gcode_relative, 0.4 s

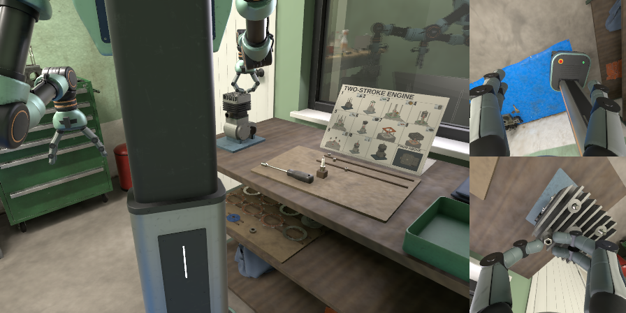R 638 -400 239, 0 0 -100, 34 94 0, 13, tips 0 -15 130, 12 15 131, -12 14 130. L 277 257 165, -1 -1 -100, 0 -100 1, 126, tips 0 75 145, 12 -74 147, -12 -74 147. Base. Camera -727 12 540, 89 -23 -40, -26 -97 -2

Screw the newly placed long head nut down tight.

T1 G91 G1 X-1.7 Y5.0 Z-1.1 A0.1 B0.0 C49.7 S12.9
